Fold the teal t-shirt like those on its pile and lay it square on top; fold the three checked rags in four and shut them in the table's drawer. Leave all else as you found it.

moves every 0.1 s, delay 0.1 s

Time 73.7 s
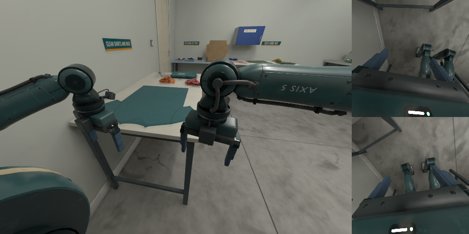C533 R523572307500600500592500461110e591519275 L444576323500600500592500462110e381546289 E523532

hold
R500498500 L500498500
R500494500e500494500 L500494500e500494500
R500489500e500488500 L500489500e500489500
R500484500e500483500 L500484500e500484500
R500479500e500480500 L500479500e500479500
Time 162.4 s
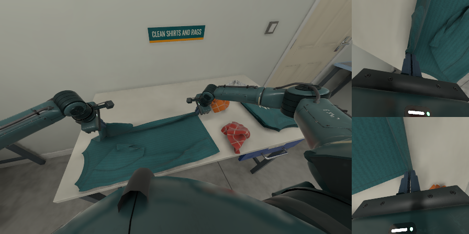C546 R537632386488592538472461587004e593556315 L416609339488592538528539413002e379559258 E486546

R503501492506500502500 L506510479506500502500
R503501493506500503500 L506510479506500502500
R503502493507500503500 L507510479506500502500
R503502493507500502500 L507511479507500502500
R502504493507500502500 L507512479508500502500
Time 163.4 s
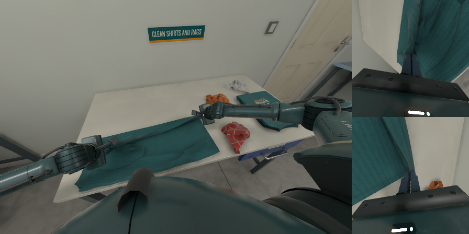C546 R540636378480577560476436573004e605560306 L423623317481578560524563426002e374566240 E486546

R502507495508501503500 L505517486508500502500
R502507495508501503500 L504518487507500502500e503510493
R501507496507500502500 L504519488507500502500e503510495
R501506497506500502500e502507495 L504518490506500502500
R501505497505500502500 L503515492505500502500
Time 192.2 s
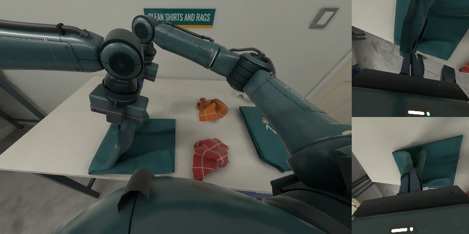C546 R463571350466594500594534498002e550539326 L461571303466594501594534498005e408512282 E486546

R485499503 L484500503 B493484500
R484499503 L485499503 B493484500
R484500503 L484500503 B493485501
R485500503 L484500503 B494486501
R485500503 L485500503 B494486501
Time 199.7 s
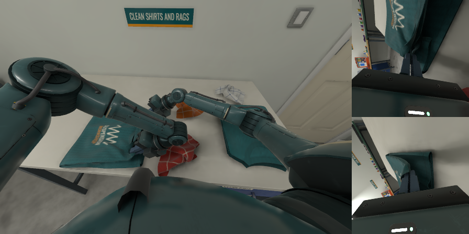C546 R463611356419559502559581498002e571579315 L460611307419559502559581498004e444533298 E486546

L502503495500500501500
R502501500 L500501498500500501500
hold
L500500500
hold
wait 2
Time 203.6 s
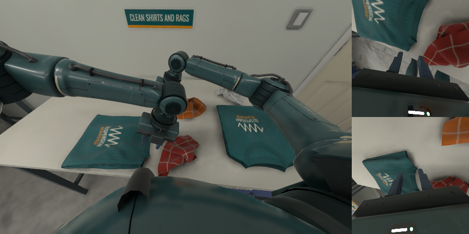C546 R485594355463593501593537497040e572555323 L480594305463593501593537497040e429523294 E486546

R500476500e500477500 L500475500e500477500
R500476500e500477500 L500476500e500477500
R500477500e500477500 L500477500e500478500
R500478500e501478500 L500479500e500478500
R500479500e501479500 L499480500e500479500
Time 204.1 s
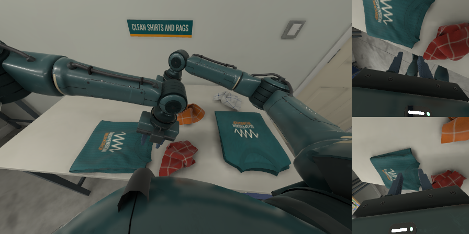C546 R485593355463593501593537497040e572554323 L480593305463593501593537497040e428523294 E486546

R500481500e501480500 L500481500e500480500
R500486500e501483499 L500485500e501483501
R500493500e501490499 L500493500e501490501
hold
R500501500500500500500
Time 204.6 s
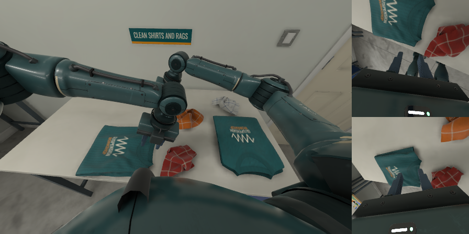C546 R485594355463593501593537497040e572555323 L480595305463593501593537497040e429524294 E486546

hold
hold
L500499500
B500502499
B501505498
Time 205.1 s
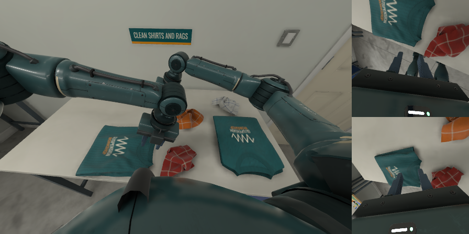C546 R485595355463593501593537497040e573555323 L480595305463593501593537497040e429524294 E486546

B501510497
B501514496
B502518495
B503521494
B503525493
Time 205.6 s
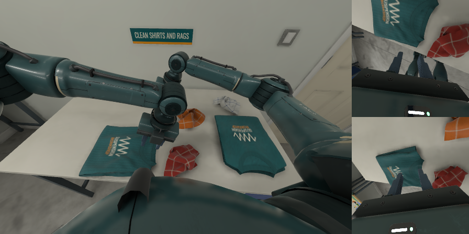C546 R485594355463593501593537497040e572555323 L480595305463593501593537497040e428524294 E486546

B503528492
B503531491
B504533490
B504535490
B504537489
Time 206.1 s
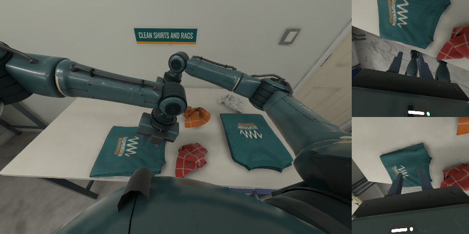C546 R485594355463593501593537497040e572555323 L480595305463593501593537497040e428524294 E486546

B504538489
B505539488
B505539489
B505538489
B504538489
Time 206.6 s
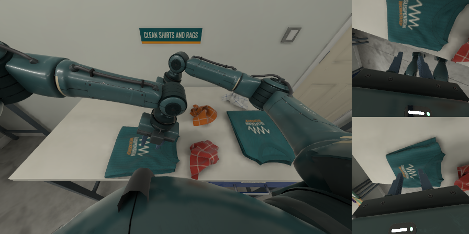C546 R485594355463593501593537497040e571555322 L480595305463593501593537497040e427524294 E486546

B504537489
B504535489
B504533490
B504531491
B503528492
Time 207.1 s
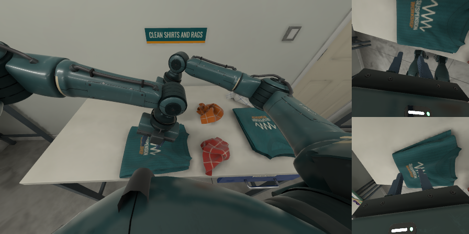C546 R485594355463593501593537497040e573555323 L480595305463593501593537497040e429524294 E486546

B503525493
B502521494
B502518495
B502514496
B501510497
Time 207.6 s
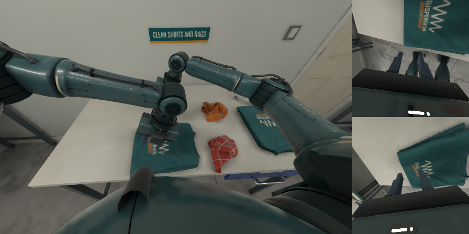C546 R485594355463593501593537497040e573555323 L480595305463593501593537497040e429524294 E486546

B500505498
hold
hold
hold
hold
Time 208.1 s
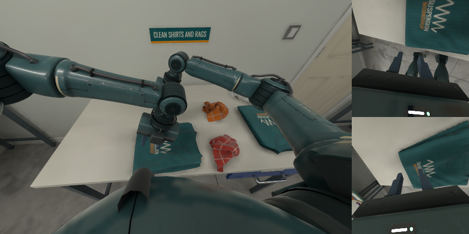C546 R485594355463593501593537497040e572555323 L480595305463593501593537497040e428524294 E486546

hold
hold
R500508500500499497507 L503508501500499497508
R500518501500498494521 L506518503500498494522
R499528502501496491500 L509528505500496491500
R500535502501495489528 L512534505501495489528
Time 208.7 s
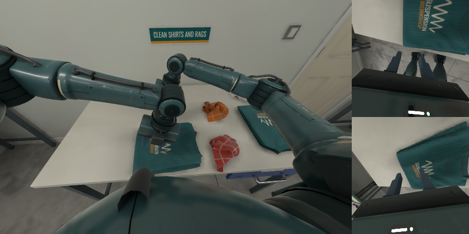C546 R485597355465594501594535498045e571556323 L481597305465594501594535498046e428526295 E486546

R500540502501494487500 L515539506501494487500
R500542502501494486525 L516542506501494486524
R500541502501494487500 L515541506501494486500e493528500
R500538502501495488514 L514537506501495487513
R500529502501496490500 L511529505501496490500
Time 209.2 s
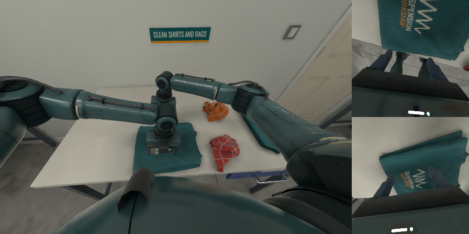C546 R485619356489599499599511509093e558560323 L488619308489599500599511509092e425541295 E486546

R500521501501497493500 L508521503500497493500
R501511501 L505511502500498496500
hold
R500500501
R499500500500500500500
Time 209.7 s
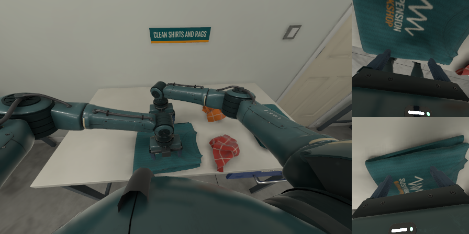C546 R486628357500600500599500514100e552563323 L492628310500600500599500514099e423549295 E486546

hold
L500501500
R500503500 L500504500
R500507500 L500507500
R500512500e497501500 L500511500
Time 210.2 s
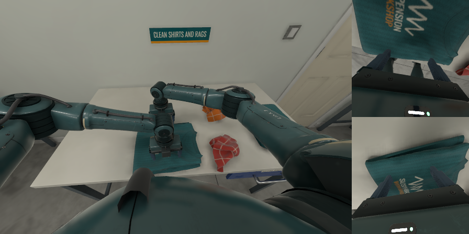C546 R485629357500600500599500514100e551563323 L492629310500600500599500514099e423549295 E486546

R500515500e497503499 L500515499
R500517500 L500517499
R500518500 L501518500
R500518500 L500517500
R500516500 L500516500
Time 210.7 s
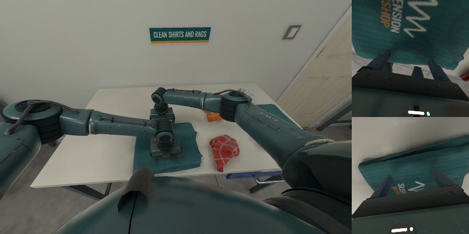C546 R485637357500600500599500514100e550566322 L492637310499600500599501514099e424554295 E486546

R500513500 L500513501
R500509500 L500509500
R500505500 L500505500
hold
hold
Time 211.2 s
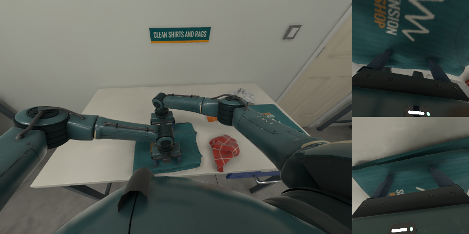C546 R486643357500600500599500514100e548569320 L492643310499600500599501514099e426557294 E486546

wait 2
R500501500 L500501500
R500503500 L500502500
R500503500 L500503500
R500503500 L500503500
R500503500 L500503500
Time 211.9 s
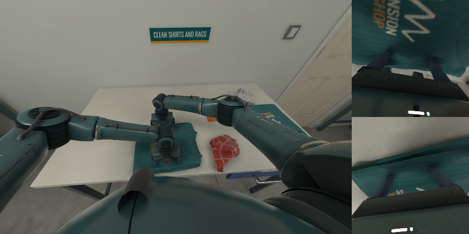C546 R486644357500600500599500514100e548570320 L492644310499600500599501514099e426558294 E486546

R500503500
hold
R500502501500501500500 L499501501500501499500
R500502502500503500500 L496502502500503499500
R501502505500506500500 L492502504500506500500
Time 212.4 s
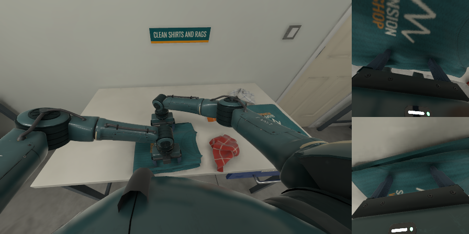C546 R485645357500600500599500513100e547570320 L492644310500600500599500513099e425558294 E486546

R503502507500508500500 L488502505500508500500
R504502508500510500500 L486502507500509500500
R504502508500511500500 L484502508500511500500
R504502508500512500500 L483502509500512500500
R504502508500513500500 L483502508500512500500
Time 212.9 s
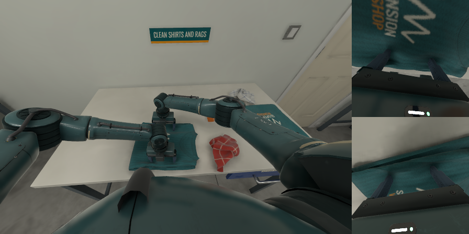C546 R487645361500600500600500497100e546570320 L485644314500600500600500496099e421557293 E486546

R505503507500513500500 L483502508500512500500
R505503506500512500500 L484502508500512500500
R506502504500512500500 L484503509500512501500
R507502503500513500500 L485503508500513501500
R508503501500513500500 L485502507500513500500
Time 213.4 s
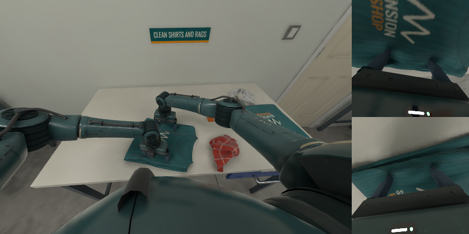C546 R489645363500600500597500474100e546571320 L477645318500600500597500474099e416556291 E486546

R508503500500512500500 L485502506500512500500
R507503498500512500500 L486503506500512500500
R507503497500513500500 L487503505500512500500
R508503495500513500500 L487503505500512500500
R508503495500512500500 L488503505500512500500
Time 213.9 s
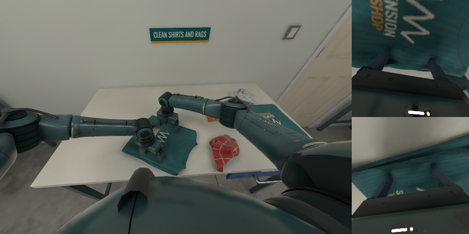C546 R492645363500600500588500453100e551572320 L471644320500600500588500453099e412555290 E486546

R507503494499512500500 L488502506500512500500
R507503494499513500500 L488503506500512501500
R507503494500513500500 L488503506500513501500
R507503493500513500500 L489502507500513500500
R507503493500512500500 L490503507500512500500
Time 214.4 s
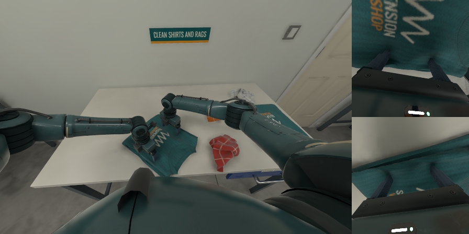C546 R495645360500600500577500437100e556573320 L466645323500600500577500437099e409554289 E486546

R507503493499512500500 L490503508500512500500
R507503491499513500500 L491502508500512500500
R507503490500513500500 L492502507500512500500
R507503489500512500500 L493503505500512500500
R507503487499512500500 L494502504500512500500
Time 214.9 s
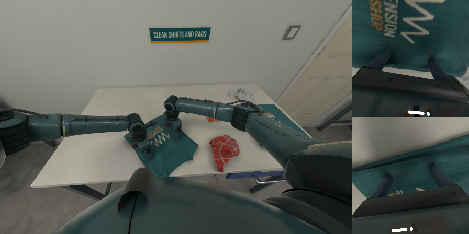C546 R499645356500600500561500421100e562574319 L461644326500600500562500421099e408554288 E486546

R507503485499513500500 L494502503500512500500
R506503483500513500500 L494503502500513500500
R506503481500512499500 L495503500500513500500
R506503480499512499500 L495502499499512500500
R506503479499512500500 L496502498499512500500
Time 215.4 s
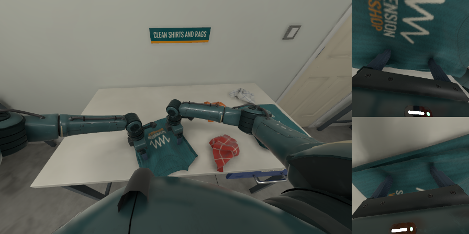C546 R502645347500600500541500409100e568577317 L459644327500600501540500409099e406554287 E486546

R505503477500512500500 L497503497500512500500
R505503476500513500500 L498503496500513500500
R505503475499513500500 L498502495500513500500
R504503476499512499500 L498503495500512500500
R503503476500510499500 L499503494499511500500
